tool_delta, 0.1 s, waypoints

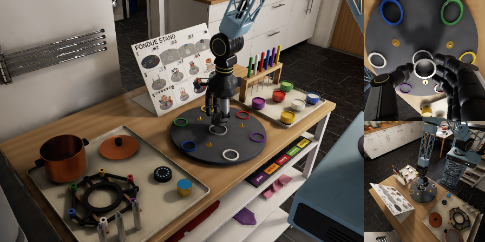R 140 644 961, -1 100 2, -14 -2 99, 53, tips 0 -38 176, 30 32 178, 0 38 179, -30 32 178. Camera 727, 0 57 82, 100 0 0

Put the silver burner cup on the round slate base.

R499501513499500498485t500505499i500499500m500493499r500499499
